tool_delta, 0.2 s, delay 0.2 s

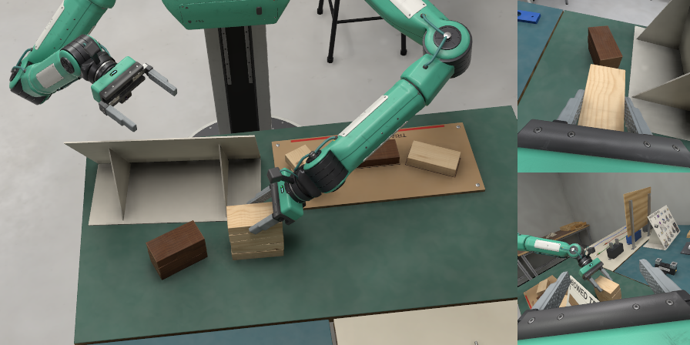R -283 1147 1075, 76 15 -63, -64 4 -77, 110. L -82 1388 961, -75 66 -6, -8 1 100, 60. Base. Camera 1516, -4 79 61, 100 5 0

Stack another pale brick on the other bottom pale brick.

R500500500500500500500 L504505489501500500488 B500500500
